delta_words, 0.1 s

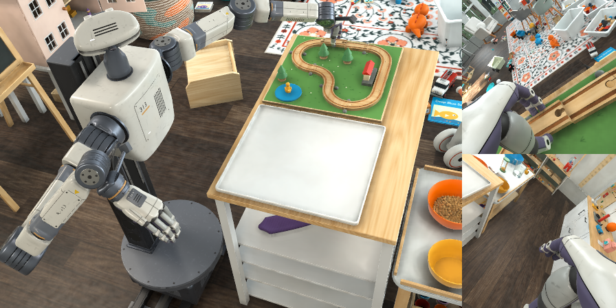R -315 996 723, 0 100 0, 93 0 -38, 96, tips 15 -12 123, 21 106 124, 4 106 125, -13 107 122, -28 104 102. L 280 1233 1763, 1 100 2, -37 2 -93, 35, tips 15 -22 124, 24 -72 125, 6 -72 125, -10 -43 56, -22 -42 50. Base. Camera 2069, -9 72 68, 99 13 0

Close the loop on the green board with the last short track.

L left 1 down 5 away 1 tipleft 1 close 14t502483496i499509498m500509497r500500500l501501501 B500500500
